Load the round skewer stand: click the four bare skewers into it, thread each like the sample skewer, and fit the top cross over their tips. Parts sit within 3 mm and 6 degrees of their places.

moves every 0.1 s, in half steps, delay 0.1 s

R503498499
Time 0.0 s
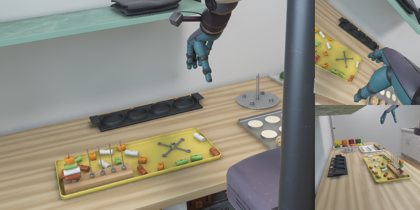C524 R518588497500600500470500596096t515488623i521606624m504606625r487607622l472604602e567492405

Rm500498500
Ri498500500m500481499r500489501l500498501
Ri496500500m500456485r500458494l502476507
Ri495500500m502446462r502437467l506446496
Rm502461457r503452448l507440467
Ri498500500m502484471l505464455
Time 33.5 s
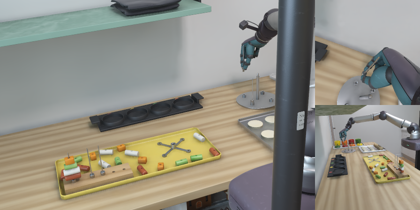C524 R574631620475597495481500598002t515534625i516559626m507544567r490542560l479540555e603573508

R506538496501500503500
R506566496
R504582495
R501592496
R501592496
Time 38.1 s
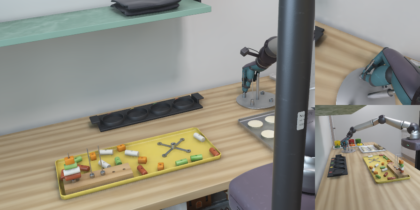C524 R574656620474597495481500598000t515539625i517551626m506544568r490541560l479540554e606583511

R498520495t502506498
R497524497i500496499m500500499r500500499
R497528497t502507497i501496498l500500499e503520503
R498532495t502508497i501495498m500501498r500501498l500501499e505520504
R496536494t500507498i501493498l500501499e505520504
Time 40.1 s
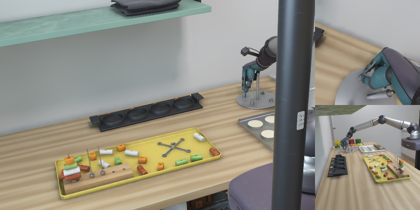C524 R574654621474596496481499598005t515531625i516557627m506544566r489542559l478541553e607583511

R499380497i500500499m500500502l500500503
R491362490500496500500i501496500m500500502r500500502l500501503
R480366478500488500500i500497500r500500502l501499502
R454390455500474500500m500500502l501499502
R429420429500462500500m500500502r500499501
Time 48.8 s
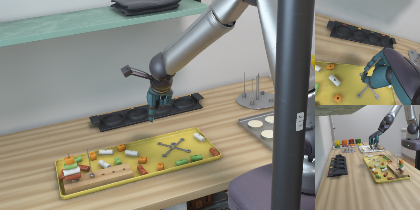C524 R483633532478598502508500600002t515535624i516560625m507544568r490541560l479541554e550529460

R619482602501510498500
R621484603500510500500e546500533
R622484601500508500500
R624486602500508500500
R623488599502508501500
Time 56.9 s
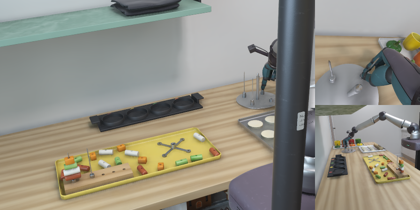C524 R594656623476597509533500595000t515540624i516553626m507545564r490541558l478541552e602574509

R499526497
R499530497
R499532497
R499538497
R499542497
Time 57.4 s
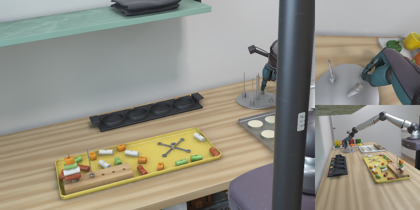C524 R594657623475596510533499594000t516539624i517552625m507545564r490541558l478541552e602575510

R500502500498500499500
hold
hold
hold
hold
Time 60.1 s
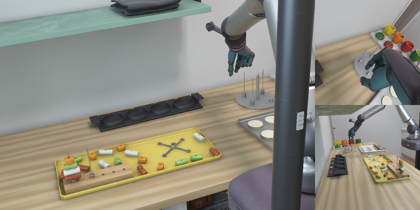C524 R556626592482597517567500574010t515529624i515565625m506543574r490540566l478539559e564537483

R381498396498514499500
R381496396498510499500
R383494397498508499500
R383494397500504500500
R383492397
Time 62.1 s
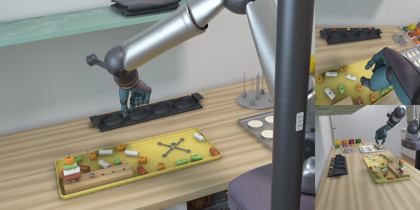C524 R463621515477597511543500590010t515529624i515565625m506543574r490540566l478539559e539531454

R391500406499446502500
R398512410499446502500
R405522419499450502500
R427538435499460502500e465522509
R450548453499472502500
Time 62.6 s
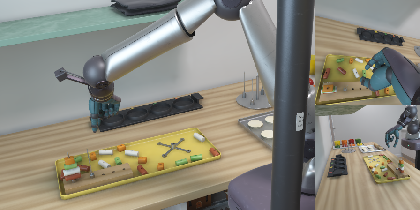C524 R441622497475597502509501600010t515529624i515565625m506543574r490540566l478539559e533533453

R475540475
R489524488500492500500
hold
hold
hold
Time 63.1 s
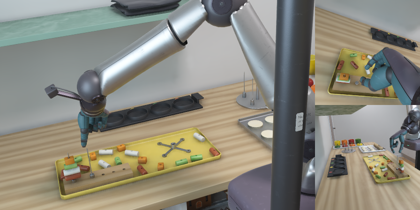C524 R435629491474597499497501600010t515529624i515565625m506543574r490540566l478539559e528536454

hold
hold
R504498499
R506498500
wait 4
R506516496501498503500
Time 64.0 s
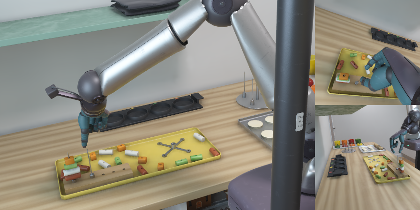C524 R435629491475597498497501600010t515529624i515565625m506543574r490540566l478539559e529536454

R507536492
R507564492
R504584495
R503596497
R503600499
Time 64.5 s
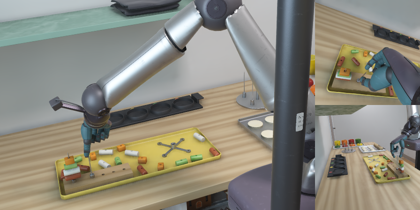C524 R435639490474596499496500600010t515529624i515565625m506543574r490540566l478539559e526538454

R503588499
R503572499
R504554499
R503540497
hold
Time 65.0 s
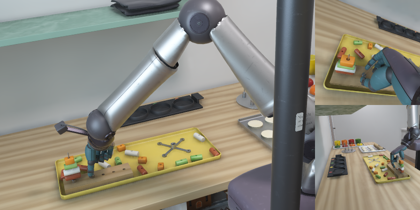C524 R435654490474596499496500600010t515529624i515565625m506543574r490540566l478539559e517544454

R503512499
hold
Rt500505500i500496500
hold
Ri500496500
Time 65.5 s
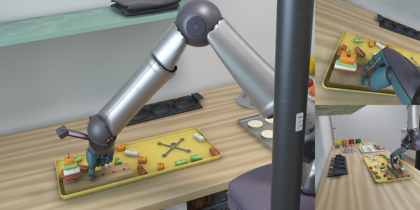C524 R435657490474596499496500600007t515531624i515563625m506543574r490540566l478539559e516546454

Rt499504500i500495500
hold
Rt500499500
Rt501504499i501496499m500500499r500500499
Rt501508497i501493497m500500497r500500497l501500497
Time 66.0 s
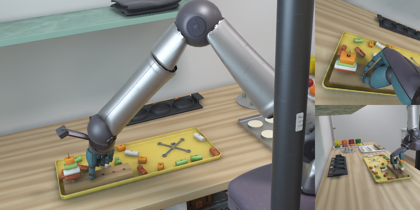C524 R435657490474596499496500600003t515533625i516559626m506543574r490540566l478539559e516546454

Ri501494498
Rt501508498i501493498m500500497r500500497
Rm500500497r500500497l500500498
Rm500500497l500500498
Rm500500497r500500497l500501498
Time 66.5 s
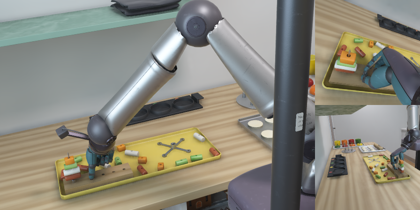C524 R435657490474596499496500600001t515535624i516559625m506544570r490540561l479539555e516546454

hold
Rm500500497r500501498l500501498
R503494499
R503480499
R504462501m500501499r500501499
R515436512
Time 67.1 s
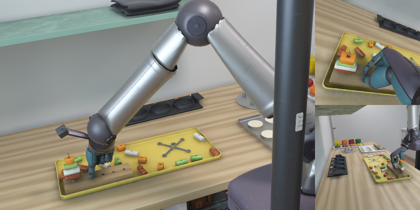C524 R435655490474596499496500600001t515535624i516559625m506544565r490541558l478541553e516545454

R531416526501500498500e557458513
R558414552
R583424573501502496500
R600440589499502496500
R609450596499504496500
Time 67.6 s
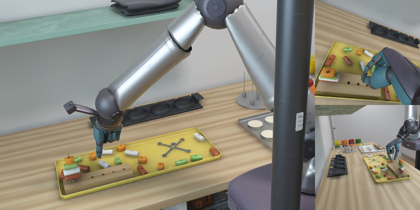C524 R444641498475597499496500600002t515535624i516559625m506545565r490541558l478541553e527538456

R614458600
R616462601501504496500
R617466601501504496500
R618468600
R620470600501504498500
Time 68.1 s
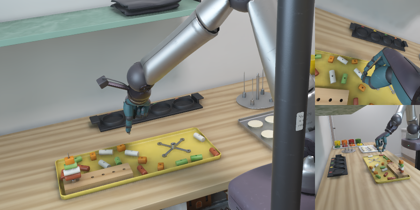C524 R466634518477597500499500600002t515535624i516559625m506545565r490541558l478541553e542530458

R623472599501504498500
R623474597
R624476595501504498500
R626478594
R627478592
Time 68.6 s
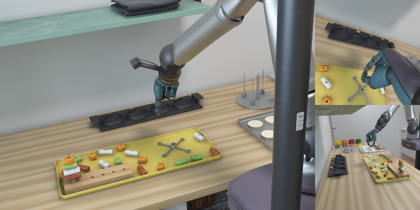C524 R489629537478598500501500600002t515535624i516559625m506545565r490541558l478541553e553527459

R630480591501502498500e560498523
R630480589500502500500
R633482588500504500500
R633482586
R636484585
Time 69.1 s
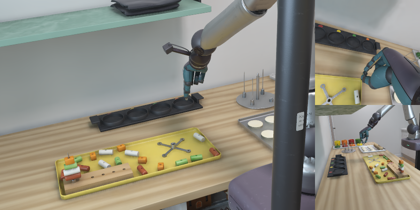C524 R513626554479598500503500600002t515535624i516559625m506545565r490541558l478541553e565527463

R637486583501502503500
R637488583
R637488581501502503500
R637488581501502503500
R637488581501502503500e591532542
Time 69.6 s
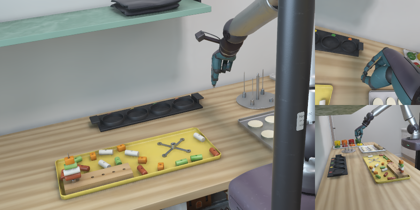C524 R539623570478597501504500600002t515535624i516559625m506545565r490541558l478541553e578529469

R638490579501502503500
R638492579501502503500
R638494579501502503500
R638494579501502504500
R638496579
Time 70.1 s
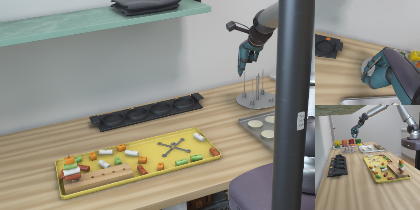C524 R565622586476597501505500600002t515535624i516559625m506545565r490541558l478541553e595536477

R639502577501504504500
R635512576
R626526571
R598542555
R568550536502502501500
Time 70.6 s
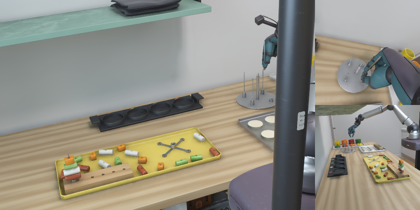C524 R591624601474597501507501600002t515535624i516559625m506545565r490541558l478541553e609548486

R535540516
R514524507
hold
R501502498
hold
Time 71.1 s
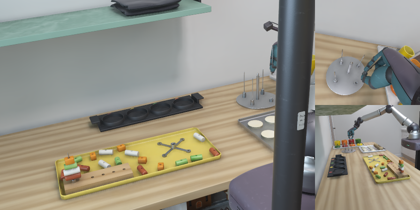C524 R597630604474596502507500600002t515535624i516559625m506545565r490541558l478541553e614555491

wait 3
R497498497
hold
hold
R497496497
hold
hold
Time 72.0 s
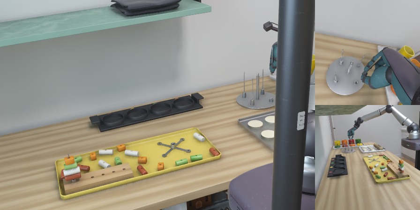C524 R597630604474597502507500600002t515535624i516559625m506545565r490541558l478541553e613555490

R499498497
R499502497
R501518496504500499500
R503538492506500500500e520514498
R503564492
R502582494504500499500
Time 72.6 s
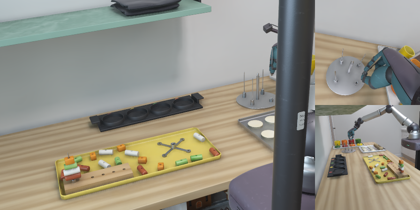C524 R597633604474597503507499600002t515535624i516559625m506545565r490541558l478541553e614556490

R501594496
R499596497
R499582497
R499564497
R499538497
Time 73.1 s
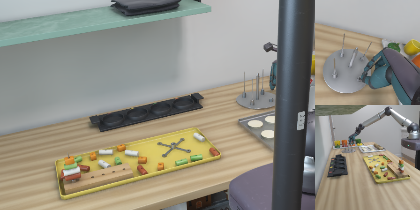C524 R598649604474596505507497600002t515535624i516559625m506545565r490541558l478541553e617563494

hold
hold
hold
hold
R501506498
R501512498
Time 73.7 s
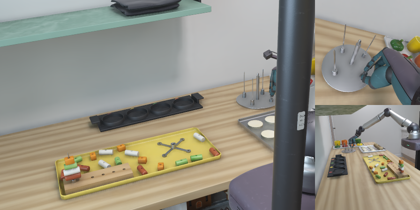C524 R597654604474597505507497600002t515535624i516559625m506545565r490541558l478541553e618565495

R501518498502500501500
R501518498t501506498i501494498r500501499
R499514497t500502500i500498500r500501500
Rt500499500i500501500r500499500
Rt500497500i500503500r500499500
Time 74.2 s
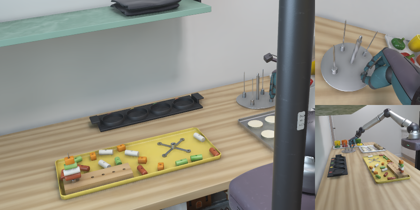C524 R598658604474596506507496600002t515534624i516559626m506545565r490542557l478541552e619567496

hold
hold
R501496498m500499503r500500502l500499502
R500488500496500501500m500499505l501498503
R502480501491500501500t500505500i500494500m500499509r500499508l501499507
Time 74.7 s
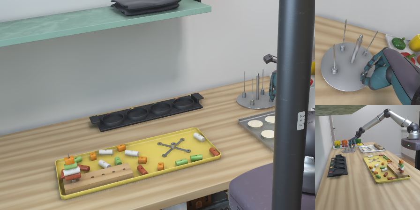C524 R598658604474596506507496600007t515532624i516562626m506544566r490541558l478540553e619567496

R500480500i500494500
Rt500505500i501493500
R499492497t500505500i501494500
Rt500504500i501494499
Rt499505500
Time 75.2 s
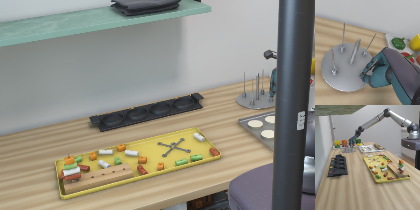C524 R598656604473596502507500600000t515538624i516555626m506543574r490540566l479539560e618566496

Rt500503499i500495499m500500499
Rt501508497i501492497m500500497r500500498l500500498
Ri501491497r500500497
Rt501508497i501491497m500500497r500500497l501500497
Rm500500497r500500497
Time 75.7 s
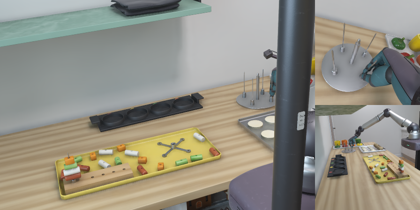C524 R598655604473596502507500600000t515539624i516552626m507543572r490540564l479539558e618566496

Rm500500497r500500497l500500498
Rm500500497r500500497l500500498
hold
Rm500500497r500501498l500501498
hold
R501502498
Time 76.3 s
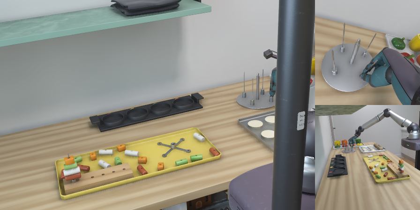C524 R598655604473596502507500600000t515539624i516552626m507544566r491540559l479540554e618566496

R501508498501500498500t502508498m500501499r499501499l500501498
R500512500
R499514497
R499518497
R499520497r500501499
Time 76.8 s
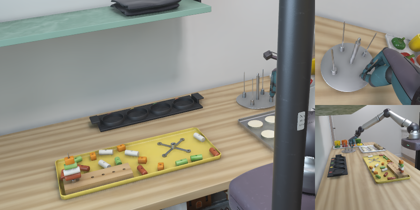C524 R598656604474597502507499600000t516539625i517552626m507545565r490541558l478541552e618567497

R499524497
R499528497
R499532497
R499538497
R499500502500500500500
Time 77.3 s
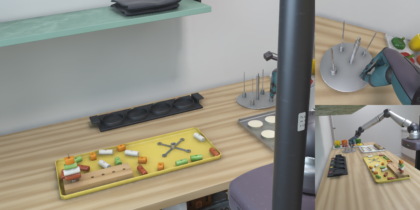C524 R598657604474597503508499600000t517538625i517551625m507545565r490542557l478541552e618567497

R498500499498500499500
hold
R499502497
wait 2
R499502497500498500500t500508497
R498500495t500504499i501496499
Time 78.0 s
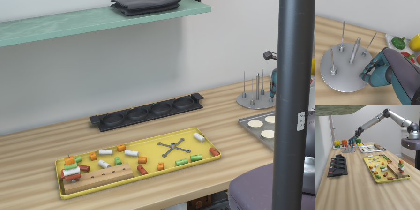C524 R598657604474597502508500600000t516538625i517551625m507545565r490542557l478541552e617567497

R498496495t500499500i500501500
R499490496t500497500i500502500
R499482497t500495500i499504500
R499466497t500489500i498516500m500499503r500500502l500499502
R499446497t500493500i498519499m500499505r500499504l500500503
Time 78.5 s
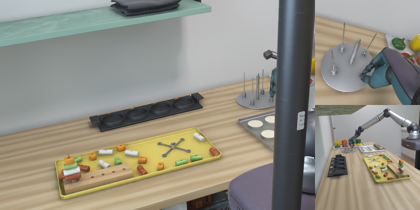C524 R598655604474597502507500600000t516534625i516553626m507544565r490542557l478541552e618566496

R499412497i499511498m500500506r500499503l500499503
R497382497i500502499m500500505r500500502l500500503
R490364492500496500500t499499499m500499503r500500502
R475366485500490500500t499499500m500500502l500500502
R443394468499478497500m500500502r500500502
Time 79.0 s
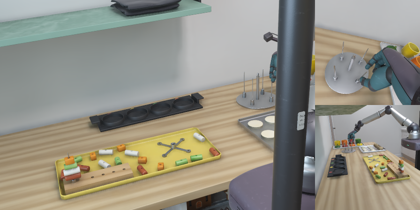C524 R597637604474597502506500600012t515528624i515567625m507543573r490541562l478541556e615559492

R409424450499466497500r500500502l500500501
R383454435499458497500r500500502l501500501
R369474426501456498500e497472472
R364488422501458498500r500499501
R360496420501460498500r500499501l500499501
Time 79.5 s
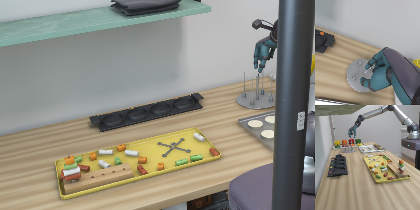C524 R579625594476597496483500599012t515527625i515566625m507543574r490541565l478540558e613550486

R360500420501466498500
R358502420501470498500r500500501
R359504418501474498500
R359506418501478498500l501500501
R361506419501482498500
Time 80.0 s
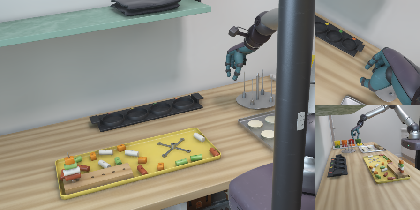C524 R552625579479597492463500593012t515527625i515566625m507543574r490540566l478539559e608544482

R361508419501486498500
R363508419501490498500e430464489
R363508417501494498500e420464485
R363508417501498498500e409464482
R363510417501502496500e396464475
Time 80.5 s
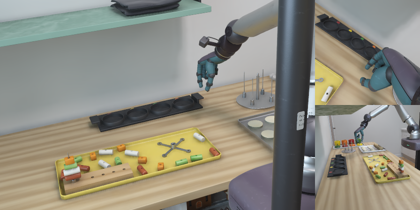C524 R525627564481598490455500589012t515527625i515566625m507543574r490541566l479539560e595537480

R363510417501506498500e386466469
R365512418501510498500e378468462
R368512417503512499500e373474457
R369512419503516499500e375480453
R374514419502520501500
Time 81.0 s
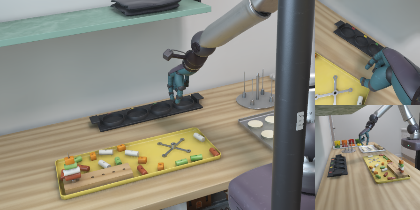C524 R499630549483598491460501592012t515527625i515566625m507543574r490541566l479539560e573531475

R375514421502522501500
R374518419500526500500
R370520416500530500500
R369524413502534501500
R370526411502538501500
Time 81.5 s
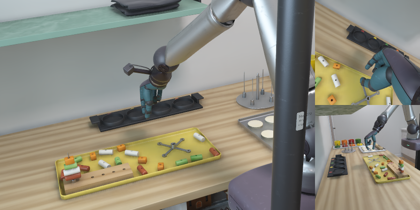C524 R474633534482598494475501597012t515527625i515566625m507543574r490541566l479539560e549530465

R370528411501542503500e383540452
R370532411501546503500e386550457
R374536412501550503500
R379538414501552503500
R386546419501554503500
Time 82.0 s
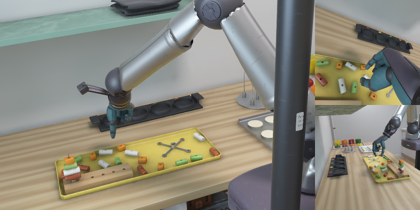C524 R448640518481598500504501600012t515527625i515566625m507543574r490541566l479539560e527538456

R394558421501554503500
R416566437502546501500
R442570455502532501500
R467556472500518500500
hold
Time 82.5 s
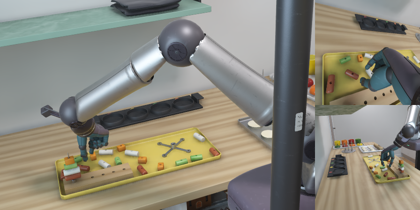C524 R431651506481598507534500594012t515527625i515566625m507543574r490541566l479539560e506554450

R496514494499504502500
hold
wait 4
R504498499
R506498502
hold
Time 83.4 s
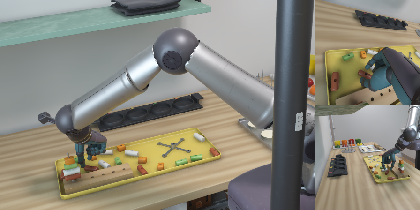C524 R429655505481598507537500593012t515527625i515566625m507543574r490541566l479539560e503558449

hold
hold
hold
R512508502
R520518505
R520526505502502501500
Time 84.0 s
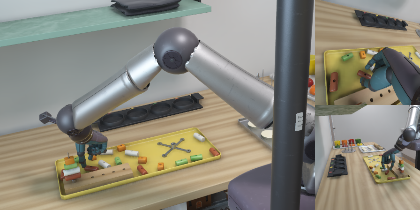C524 R430655506481598507536500593012t515527625i515566625m507543574r490541566l479539560e503558449

R514530503
R509528499
R505526498500500500500
R503518499
R503510499
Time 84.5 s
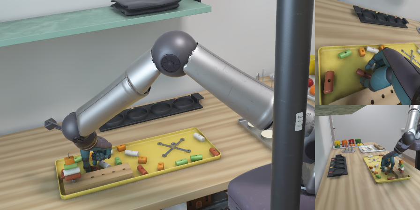C524 R432661506481598508537500593012t515527625i515566625m507543574r490541566l479539560e502559449

hold
Rt500506500i500497501
hold
Rt500506500i500495500
Rt500503499i500495499
